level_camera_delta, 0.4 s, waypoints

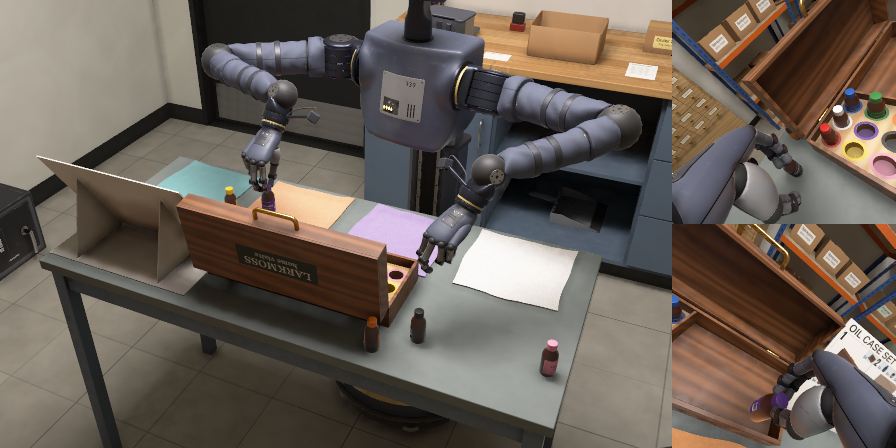R -181 896 1514, 0 100 0, -53 0 -85, 12, tips 14 32 124, 24 59 126, 6 60 125, -10 43 56, -22 42 51. L 200 921 1231, -5 100 7, 78 -1 63, 36, tips 15 -21 124, 23 -72 125, 7 -73 126, -10 -40 66, -21 -39 60. Base. Camera 1885, -1 56 83, 100 1 0

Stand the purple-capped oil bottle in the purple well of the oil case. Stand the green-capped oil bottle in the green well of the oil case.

R605501440500495499488t501516495i498491497m500491497r500500500l501500500 L511509416513542504501t500501500i500500500m500500500r500500500l500500499
